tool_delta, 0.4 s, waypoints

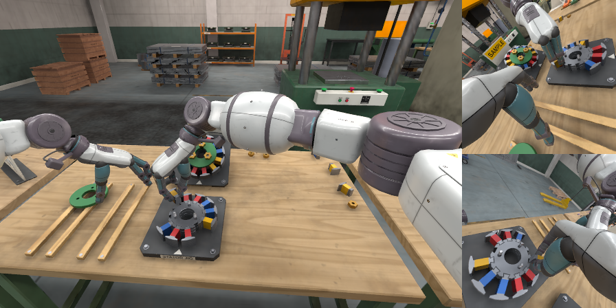R -169 439 479, -2 100 -1, -87 -2 -50, 0, tips 22 44 153, 26 72 155, 9 56 79. L -330 442 506, 1 100 1, -81 1 -59, 119, tips 21 14 152, 30 -128 154, 5 -130 154. Base. Head 4 32. Camera 519, 0 53 85, 100 0 0

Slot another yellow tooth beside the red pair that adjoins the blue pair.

R500500508499499502500t507536484i505466483m500499501 L500500500t500500500i500498499m500500500 B500500500
